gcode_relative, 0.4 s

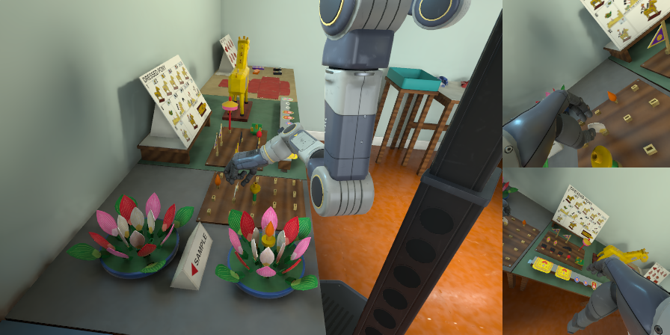R 362 -401 400, 0 0 -100, 91 42 0, 96, tips 15 -12 123, 21 106 124, 4 106 125, -13 107 122, -28 104 102. L 393 142 89, 19 15 -97, -76 -60 -24, 20, tips 15 -29 125, 24 -64 125, 6 -64 125, -10 -40 66, -21 -39 59. Base. Camera -132 666 604, 57 -63 -53, -72 -69 5

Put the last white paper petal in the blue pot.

T2 G91 G1 X3.9 Y2.6 Z-20.5 A-0.5 B1.0 C-0.3 S19.4
